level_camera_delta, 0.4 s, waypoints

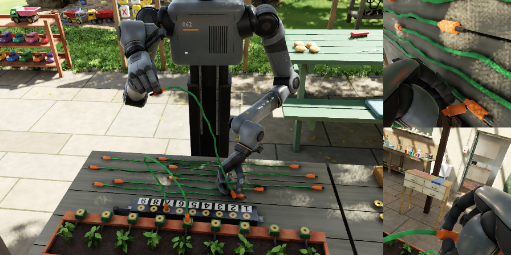R -106 423 795, 40 86 -33, -6 -33 -94, 1, tips 16 33 107, 25 56 108, 6 45 63, -14 43 56. L 114 842 839, 3 58 -82, 90 -37 -23, 22, tips 17 -28 124, 25 -66 125, 6 -67 124, -13 -41 67. Base. Camera 879, -2 56 83, 100 4 0

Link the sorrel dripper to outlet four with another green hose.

R500500501501501501499t505513494i499489493m500500500r500499500 L500500500500500500487t500494500i499509500m500507500r500500501 B500500500
